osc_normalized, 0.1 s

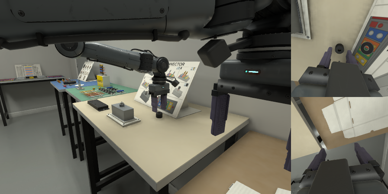R 268 -369 155, 0 0 -100, -14 -99 0, 94. L 486 66 48, 0 0 -100, 100 0 0, 48. Base. Camera 17 -430 280, 59 76 -25, 79 -62 -2

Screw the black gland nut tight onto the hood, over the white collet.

[0.000, 0.000, 0.000, 0.000, 0.000, 0.000, -1.00, 0.000, -0.002, -0.039, 0.000, 0.000, 0.000, -0.01, 0.000, 0.000, 0.000]
